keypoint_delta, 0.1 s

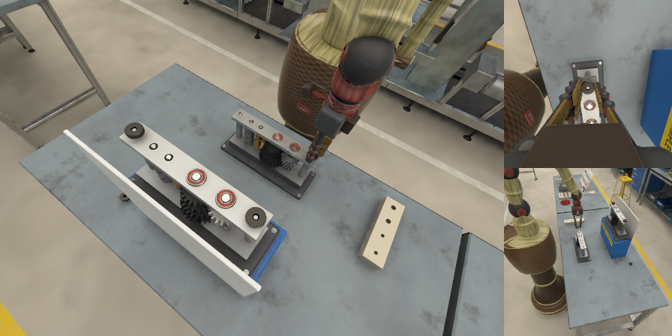R 212 495 353, 0 100 0, -63 0 -78, 27. Base. Camera 675, 7 86 51, 100 -8 0

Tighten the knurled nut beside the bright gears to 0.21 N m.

R500500502490499472512499529 B500500500
